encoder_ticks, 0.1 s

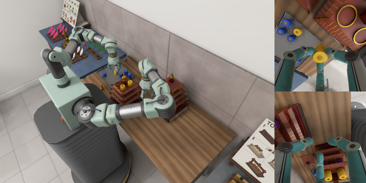R joints 108 45 -96 117 -112 109 81, 428 -198 248, 0 -1 -100, -71 70 0, 41, tips 0 -29 146, 25 14 147, -25 14 147. L joints 104 42 -99 117 -113 103 -66, 434 181 209, 0 1 -100, -31 -95 -1, 30, tips 0 22 146, 20 -12 146, -20 -12 146. Torso joints 355. Base. Camera -65 -787 1118, 39 56 -73, 78 -63 -6
3271,2555,952,3381,778,3293,2973,41,0,-29,146,25,14,147,-25,14,147,3232,2523,916,3382,757,3225,1295,30,0,22,146,20,-12,146,-20,-12,146,355,0,0,2048

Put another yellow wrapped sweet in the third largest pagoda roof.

3271,2556,952,3381,778,3293,2973,41,0,-28,146,25,14,147,-25,14,147,3244,2447,965,3422,786,3248,1404,15,0,4,138,-3,1,133,4,2,132,355,0,0,2048
